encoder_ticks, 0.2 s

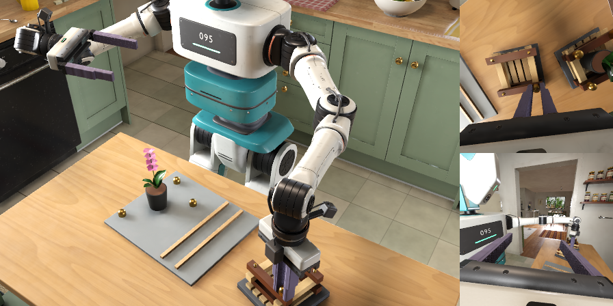R joints 63 37 -37 89 -36 82 -48, 412 -54 383, -37 93 -7, 93 35 -13, 128. L joints 89 49 -84 40 -94 93 152, 559 534 95, 0 0 -100, 31 95 0, 19. Torso joints 398. Base. Camera 1130 837 952, -62 -48 -61, -61 80 -1
2770,2473,1632,3061,1638,2983,1504,128,3062,2609,1087,2498,977,3103,3775,19,398,0,0,2048

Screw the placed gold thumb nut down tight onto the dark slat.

2770,2473,1632,3061,1638,2983,1504,128,3063,2609,1087,2499,977,3103,3562,0,398,0,0,2048
